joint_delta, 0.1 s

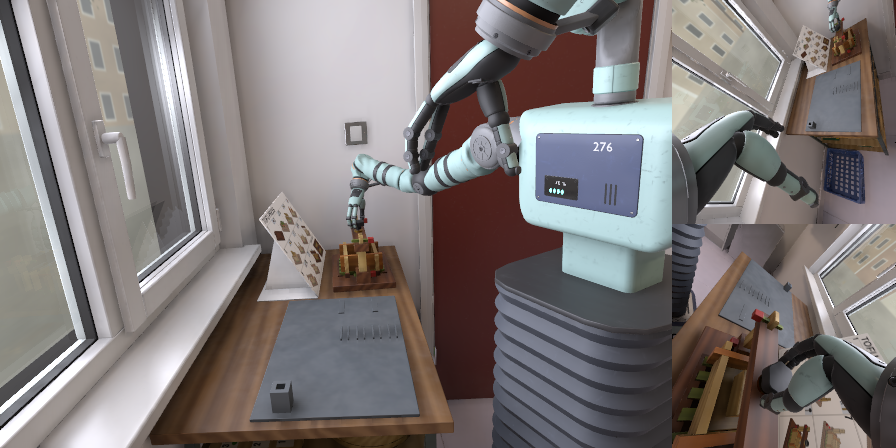R joints -4 62 70 43 119 -144 -44, 144 -734 183, 0 0 -100, 82 57 0, 47, tips 13 10 105, 17 69 105, 3 69 106. L joints 102 68 -68 91 147 -85 4, 479 138 495, 0 0 -100, -34 94 0, 81, tips 13 10 103, 18 -89 104, 3 -90 105. Torso joints 317. Base. Camera 772 461 557, -40 -88 -27, -90 43 -8

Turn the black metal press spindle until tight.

R495519470473525499469501t500500500i500500500m500501500 L500501500500501499500500 B500500500
